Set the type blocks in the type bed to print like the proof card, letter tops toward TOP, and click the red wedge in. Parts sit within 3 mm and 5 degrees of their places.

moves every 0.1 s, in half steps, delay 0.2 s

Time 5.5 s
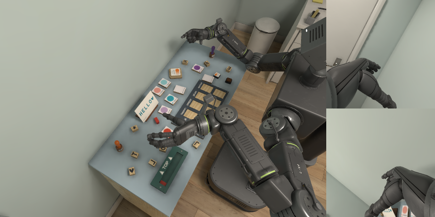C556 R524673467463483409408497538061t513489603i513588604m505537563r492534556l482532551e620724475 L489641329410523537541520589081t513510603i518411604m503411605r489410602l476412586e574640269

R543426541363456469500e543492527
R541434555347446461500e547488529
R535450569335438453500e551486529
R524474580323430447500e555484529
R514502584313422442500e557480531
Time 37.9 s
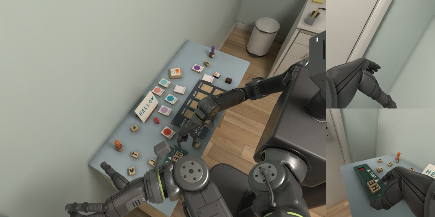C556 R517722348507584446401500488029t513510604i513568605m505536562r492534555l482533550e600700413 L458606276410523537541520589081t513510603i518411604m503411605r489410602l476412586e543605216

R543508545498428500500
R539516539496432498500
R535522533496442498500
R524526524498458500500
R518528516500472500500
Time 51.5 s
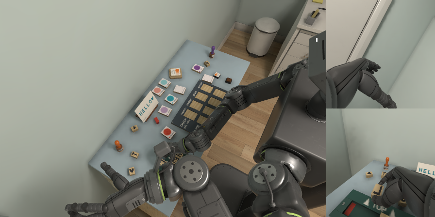C556 R491724328464581454413488548016t513519604i514558605m505536554r492534548l482533544e577698395 L458606276410523537541520589081t513510603i518411604m503411605r489410602l476412586e543605216

R514520496
R508510498r499501499l500501499
hold
R504500500
hold
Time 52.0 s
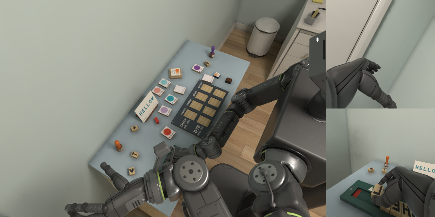C556 R498728325459580457414483548016t513519604i514558605m505537553r492535548l482534543e583702393 L458607276410523537541520589081t513510603i518411604m503411605r489410602l476412586e543605216

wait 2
R502504502498502498500
R502510502498504498500
R502518502
R502520500
R504520500
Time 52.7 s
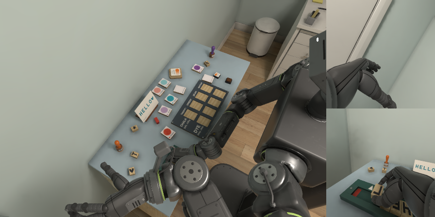C556 R499729325460581457414484549016t513519604i514558605m505537553r491536547l482535543e583702393 L458606276410523537541520589081t513510603i518411604m503411605r489410602l476412586e543605216

R504516500
R506512500
R506510498500500498500
R506508500496500490500
R502506504490500482500
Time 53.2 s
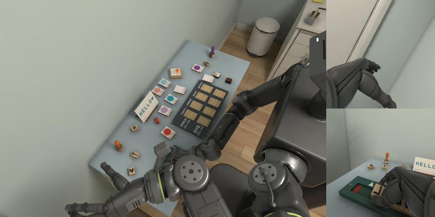C556 R499733325460581457415484550016t513519604i514558605m505537553r491536547l482535543e584703392 L458606276410523537541520589081t513510603i518411604m503411605r489410602l476412586e543605216

R498506508486500476500e482490510
R498506508486500476500
hold
R500500504496500492500
Rt503518495i502480494
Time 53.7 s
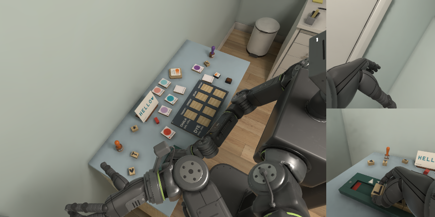C556 R499735326469582451414497551016t513520604i514558605m505537553r491536547l482535543e583702393 L458607276410523537541520589081t513510603i518411604m503411605r489410602l476412586e543605216

hold
hold
Rt502514496i502485496
R502500500t500505499i500495499
Rt499500500i500501500
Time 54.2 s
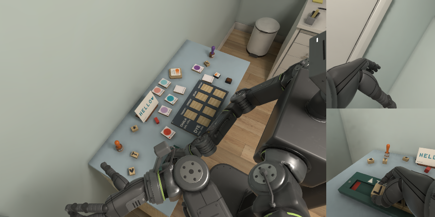C556 R499735326472582450414501551016t514519604i513558605m505537553r491536547l482535543e582701393 L458606276410523537541520589081t513510603i518411604m503411605r489410602l476412586e543605216

R504498500t500499500i500501500
Rt500499500i500502500
R502494502t500498500i500502500
R502484502t500495500i500505500m500500501r500499501l500500501
R502468506t500493500i500506500m500499505r500498503
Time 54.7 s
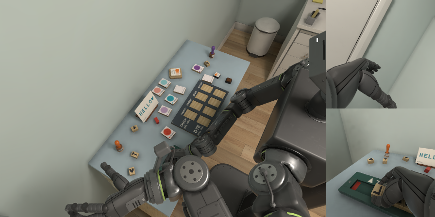C556 R499735326472582450414501551019t513517604i513561605m505537553r491536547l482535543e582701393 L458606276410523537541520589081t513510603i518411604m503411605r489410602l476412586e543605216

R500448520500498500500t500495500i500505500m500500505r500499505l500499503
R495436540500494500500m500500505l501498505e485476544
R490442578502488500500m500500505r500500502e489464576
R484458606504484500500r500500502l500500503e500456596
R482486618504484500500l500500501e512458596
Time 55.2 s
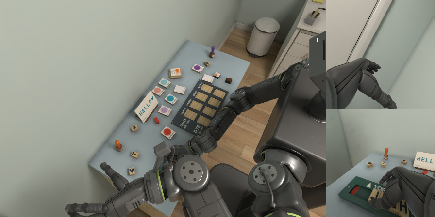C556 R498728329472582450413501550029t513511604i513567605m505537558r491534551l482534546e581700397 L458606276410523537541520589081t513510603i518411604m503411605r489410602l476412586e543605216

R484508606502486502500m500500501r500500502l500500501e518464580
R489524576502490502500e517478550
R495530544r500500502l501500501
R498524520500496500500
R502514508
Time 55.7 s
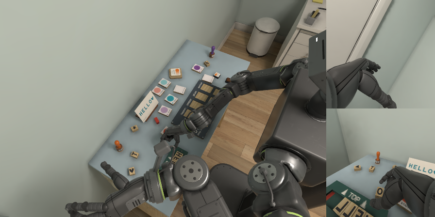C556 R495725349477583449409500541029t513511604i513568605m505537562r491534554l482533549e583692414 L458606276410523537541520589081t513510603i518411604m503411605r489410602l476412586e543606216

hold
hold
hold
R502500500
hold
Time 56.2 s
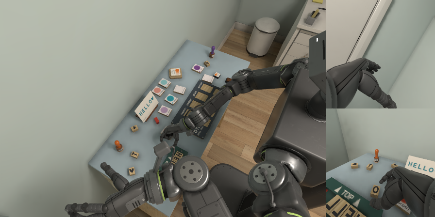C556 R495728352478583448408500539029t513510604i513568605m505537562r491534555l482533550e584692415 L458606276410523537541520589081t513510603i518411604m503411605r489410602l476412586e543605216

hold
hold
R496504498500496500500
R488514498500492500500
R476528496500488500500
R470538495498486500500
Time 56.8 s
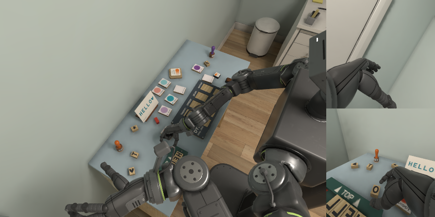C556 R494729352478583448408500539029t513510604i513568605m505537562r491534555l482533550e584692415 L458606276410523537541520589081t513510603i518411604m503411605r489410602l476412586e543605216

R476538494498488502500
R486534498500492502500
R496522500500496502500
R500512500500498500500
hold
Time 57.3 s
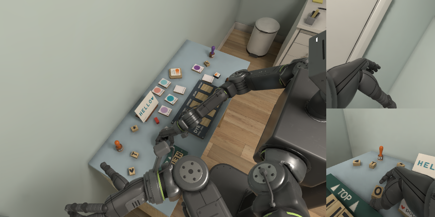C556 R489736351483582446405500531029t513510604i513568605m505537562r491534555l482533550e580691413 L458607276410523537541520589081t513510603i518411604m503411605r489410602l476412586e543605216

hold
hold
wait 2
Rt500506500i500495500
Rt500511500i500489500
Rt500505500i500495500
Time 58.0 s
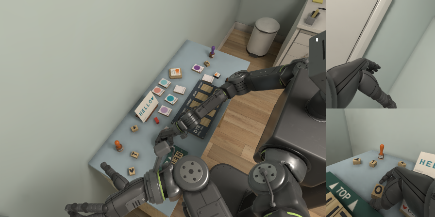C556 R489738351483582446405500530029t513511604i513568605m505537562r491534555l482533550e579691412 L458606276410523537541520589081t513510603i518411604m503411605r489410602l476412586e543605216

Rt499500500
Rt500502499i500495499
Rt500511498i501487497m500500498r500500498l500500499
Rt501518496i502481495m500500497l500500498
Rt501519495i502481494r500500498
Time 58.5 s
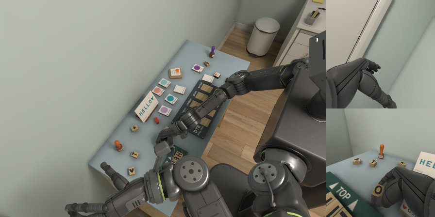C556 R489738351483582446405500530018t513517604i513559605m505537562r491534555l482533550e579691412 L458606276410523537541520589081t513510603i518411604m503411605r489410602l476412586e543605216

R502490500t502520495m500500497r500500498l501500498
R502474500r500500498l501500498
R506450488500502502500m500500497r500500498e494490508
R511426468502506506500r500500498l500500498e492496498
R519422432504512510500e491516466
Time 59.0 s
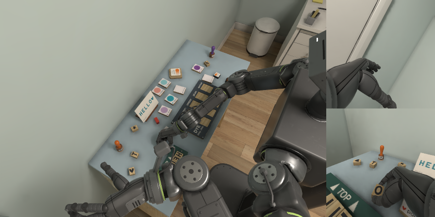C556 R489734350483582446405500530016t513519604i512558605m505537557r492534552l483533546e579690413 L458606276410523537541520589081t513510603i518411604m503411605r489410602l476412586e543605216

R528434391506522516500m500500498r500500498l500500498e492540422
R533460367508526520500e498556388
R535488363508528522500m500500498r500501498l500501499e504556374
R530512387506522518500
R521528424504516512500
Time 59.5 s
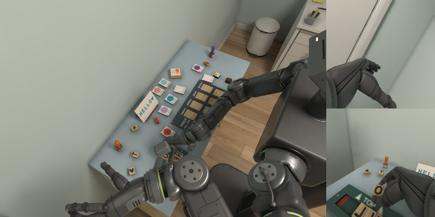C556 R493723333470583452409490541016t513519604i512558605m506537554r492534549l482533544e578695404 L458606276410523537541520589081t513510603i518411604m503411605r489410602l476412586e543605216

R513528460m500501499r500501499l500501499
R508520484502504504500
hold
hold
hold
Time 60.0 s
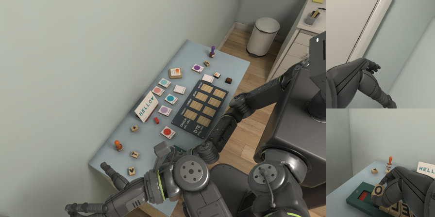C556 R495728320460581458414483548017t513519604i512558605m505538553r492535548l482535543e580702388 L458606276410523537541520589081t513510603i518411604m503411605r489410602l476412586e543605216

R502500500
R502500500
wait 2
R502506500
R500512500502498500500
R500518500t500520494r500501499
R502520500
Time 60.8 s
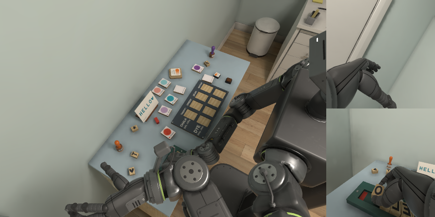C556 R495728320460581458414483548017t513519604i512558605m505538553r492536547l482535543e580702387 L458606276410523537541520589081t513510603i518411604m503411605r489410602l476412586e543605216

R502520500
R504516500
R506512498
R508508498498500498500t502519495
R506506500494500490500
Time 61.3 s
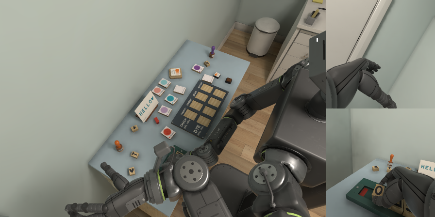C556 R495732320460582459414482548016t511519604i512558605m505538553r492536547l482535543e581702386 L458606276410523537541520589081t513510603i518411604m503411605r489410602l476412586e543605216

R500506506490500482500e488492508
R498506508488500478500
R496506508488500476500
R498502506490500482500
R500500504
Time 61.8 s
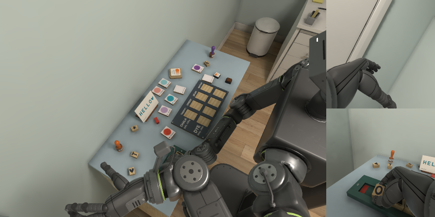C556 R495735320468583454413493548016t511519604i512558605m505538553r492536547l482535543e579701387 L458606276410523537541520589081t513510603i518411604m503411605r489410602l476412586e543605216

hold
hold
hold
hold
Lm500502500
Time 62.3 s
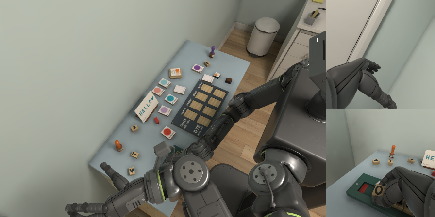C556 R495735320473583451412501548016t511519604i512558605m505538553r492536547l482535543e579701387 L458606276410523537541520589081t513510603i518411604m503411605r489410602l476412586e543605216

Li498500500m500517498r500511501l500503502
Li496500500m500540486r500539494l501520506
Li496500500m501546466r501551474l505547495
Rt503519495 Lm502532462r502539459l506550470
Lm501512474r502517462l504530461
Lr500503480l500506473
Lm500500496r500500493l500499489
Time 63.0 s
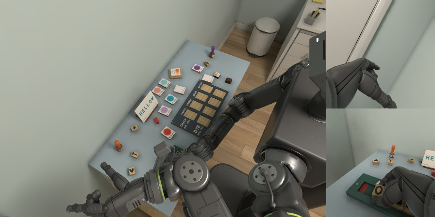C556 R495735320473583451412501548016t512519604i512558605m505538553r492536547l482535543e579701387 L458606276410523537541520589061t513510603i514412604m504461574r491463577l481461579e543605216

Rt502517495i503483495 Lr500500498
R502500500t500508498i501492498
Rt500499500i500501500 Ll500500499
hold
Rt500499500i500502500
Rt500498500i500502500
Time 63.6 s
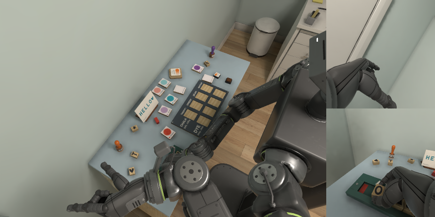C556 R495735320473583451412500548020t512517604i512560605m505538553r492536547l482535543e579701387 L458606276410523537541520589060t513511603i513412604m505463562r491466556l482467551e543605216

R502496502t500496500i500504500
R502486504t500493500i500507500m500499504r500499504l500499503
R502470508t500495500m500500505r500499503
R499454528502506502500m500500506r500498505l501498505
R493442556502514502500m500500505r500500503l500500503e495488532
R486438590502522504500m500499504r500501503l500500502e499486548
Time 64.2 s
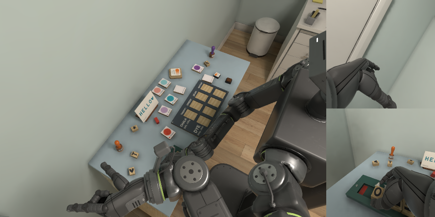C556 R495732321473583451413500548029t512511604i512567605m506537557r492535550l482534546e578701388 L458606276410523537541520589060t513511603i513412604m505463562r491466556l482467551e543605216

R478440618502528504500r500500502l500500501e503486558
R475446641504534506500l501499502e509486562
R473454651504536506500m500500501l500500501e513484560
R471460655506538506500r500499501l500500501e513482558
R471466657506538506500e513482554
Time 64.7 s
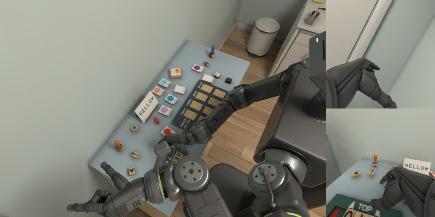C556 R491721343463583458422497563029t512510604i512568605m505536562r492535554l482533549e579698398 L458606276410523537541520589060t513511603i513412604m505463562r491466556l482467551e543606216

R471470657506538506500e511482550
R471472657506538506500r500500501e507480546
R473476649506536506500e505480538
R475478635506534504500e501480532
R480482608504528504500
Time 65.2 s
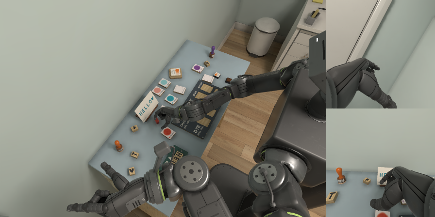C556 R484714376450583473442492581029t512510604i512568605m505536562r492534555l482533550e582695409 L458606276410523537541520589060t513511603i513412604m505463562r491466556l482467551e543606216

R486488580504520502500
R493492550502512502500
hold
hold
hold
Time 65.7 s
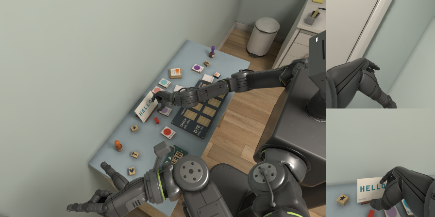C556 R480711395446582483456489589029t512510604i512568605m505536562r492534556l482533550e582691414 L458606276410523537541520589060t513511603i513412604m505463562r491466556l482467551e543605216

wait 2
L502500502
L502508506504502496500
L498520512508506488500
L494536520514512480500e492502502
L493552530519516472500e488502502
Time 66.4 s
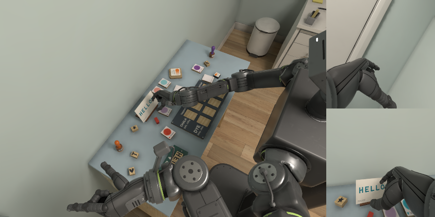C556 R480711395445582484456489589029t512510604i512568605m505536562r492534556l482533550e582691414 L458607276410524537542519589060t513511603i513412604m505463562r491466556l482467551e543606216

L495566540527520463500e484504504
L499578554537524453500e480506504
L505586566547526447500e476508504
L514592578555528439500e472510505
L524590588565528433500e470514505
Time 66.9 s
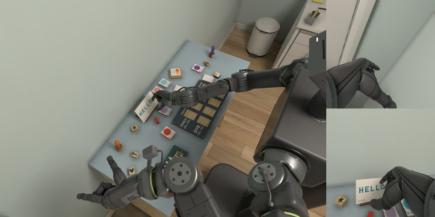C556 R480711395445582484456489589029t512510604i512568605m505536562r492534556l482533550e582691414 L456620285424536554554491583060t513511603i513412604m505463562r491466556l482467551e540607216

L534580599577526426500e468516505
L544564607589522422500e468520505
L548542611598518418500e466522507
L544516609608510414500e466526507
L534490603616500410500e464528507
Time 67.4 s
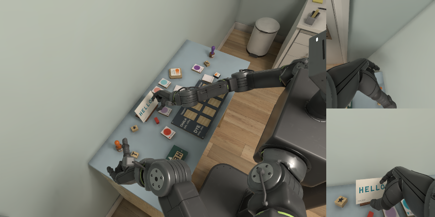C556 R480711395445582484456489589029t512510604i512568605m505536562r492534556l482533550e582691414 L463638305454530583546428552060t513511603i513412604m505463562r491466556l482467551e533610218

L512466590622486406500e462530509
L485450568626474402500e462540507
L453444543626460400500e462542509
L420450512626446396500e464544509
L392472480620434392500e466548509
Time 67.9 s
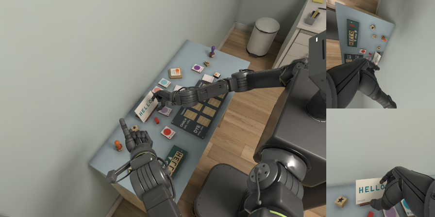C556 R480711395445582484456489589029t512510604i512568605m505536562r492534556l482533550e582691414 L466632324452483586485405473060t513511603i513412604m505463562r491466556l482467551e526615219

L371506449614422386500
L364550423604412382500
L372598402592406376500e474554509
L394642392580402372500e478554508
L430680389567402371500
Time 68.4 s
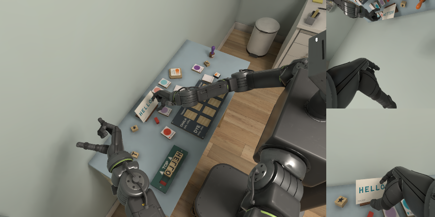C556 R480711395445582484456489589029t512510604i512568605m505536562r492534556l482533550e582691414 L440632316405492531471483406060t513511603i513412604m505463562r491466556l482467551e520624221

L470706395555404369500
L506712404542412373500
L526704421526430381500
L541686449514456390500
L552664487512480400500
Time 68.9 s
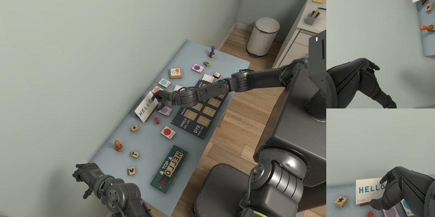C556 R480711395445582484456489589029t512510604i512568605m505536562r492534556l482533550e582691414 L429673292433572483544521413060t513511603i513412604m505463562r491466556l482467551e516634222

L564640523514502406500
L575612553520518416500e471590549
L579582570525528424500e471576553
L578556579529532435500e471562553
L572534579531534445500e475554550
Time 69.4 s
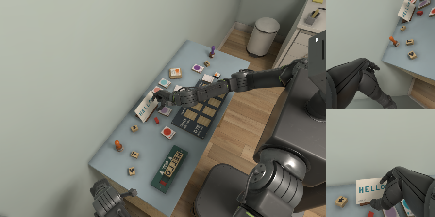C556 R480711395445582484456489589029t512510604i512568605m505536562r492534556l482533550e582691414 L442706293497599488555492417060t513511603i513412604m505463562r491466556l482467551e512653229

L561518573531532455500e479548548
L551506563529528463500e481536542
L541500553525524471500e485528536
L531496539520518480500
L523494526514512488500
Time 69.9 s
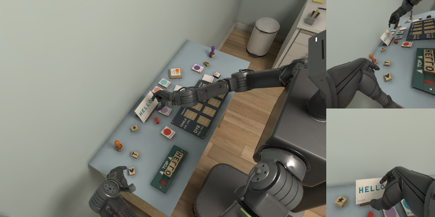C556 R480711395445582484456489589029t512510604i512568605m505536562r492534556l482533550e582691414 L456712308532595505532494405060t513511603i513412604m505463562r491466556l482467551e507664238

L514496514
hold
hold
hold
hold
hold
